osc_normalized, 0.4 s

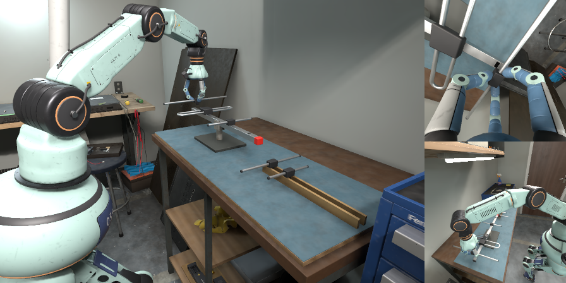R 371 530 154, 0 1 -100, -33 95 1, 23, tips 0 -13 145, 20 11 145, -19 11 146. Base. Camera 215 -677 396, 17 92 -35, 98 -18 0

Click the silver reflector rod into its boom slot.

[-0.053, -0.021, -0.085, 0.001, 0.000, 0.009, 0.89, 0.000, 0.000, 0.000, 0.000, 0.000, 0.000, 0.000, 0.000, 0.000, 0.000, 0.000, 0.000]
